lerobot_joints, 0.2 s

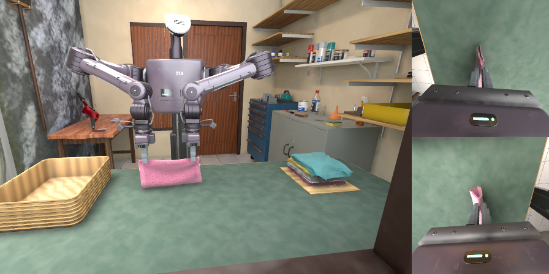R joints 104 22 -116 109 -67 7 73, 406 -64 125, -3 -1 -100, -97 -22 3, 6. L joints 103 38 -115 124 -70 0 97, 361 130 124, -2 0 -100, 97 23 -2, 7. Torso joints 759. Base. Camera 1198 261 453, -96 -9 -27, -9 100 0
{"right_j1.pos": 104.0, "right_j2.pos": 22.0, "right_j3.pos": -115.7, "right_j4.pos": 109.2, "right_j5.pos": -67.1, "right_j6.pos": 7.2, "right_j7.pos": 72.5, "right_grip.pos": 5, "left_j1.pos": 103.1, "left_j2.pos": 37.7, "left_j3.pos": -115.5, "left_j4.pos": 123.9, "left_j5.pos": -69.8, "left_j6.pos": -0.1, "left_j7.pos": 96.8, "left_grip.pos": 6, "t1.pos": 759.1, "forward.pos": 0.0, "left.pos": 0.0, "turn_left.pos": 0.0}

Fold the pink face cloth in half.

{"right_j1.pos": 103.1, "right_j2.pos": 20.4, "right_j3.pos": -116.2, "right_j4.pos": 104.9, "right_j5.pos": -67.1, "right_j6.pos": 9.3, "right_j7.pos": 69.4, "right_grip.pos": 6, "left_j1.pos": 102.3, "left_j2.pos": 37.6, "left_j3.pos": -115.7, "left_j4.pos": 119.7, "left_j5.pos": -69.6, "left_j6.pos": 2.7, "left_j7.pos": 93.0, "left_grip.pos": 7, "t1.pos": 759.1, "forward.pos": -0.1, "left.pos": 0.1, "turn_left.pos": 0.0}
